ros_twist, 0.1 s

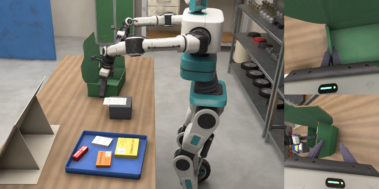R 565 -149 127, 20 63 -75, 1 -77 -64, 70. L 561 157 27, 19 1 -98, 4 -100 -1, 9. Base. Camera 58 1769 868, 15 -88 -45, -98 -18 2

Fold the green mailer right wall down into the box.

right_twist: {linear: {x: 0.005, y: 0.141, z: -0.049}, angular: {x: 0.09, y: 0.01, z: 0.02}}
right_gripper: {position: 0.070}
left_twist: {linear: {x: 0.000, y: 0.000, z: 0.000}, angular: {x: 0.00, y: 0.00, z: 0.00}}
left_gripper: {position: 0.000}
cmd_vel: {linear: {x: 0.000, y: 0.000}, angular: {z: 0.00}}
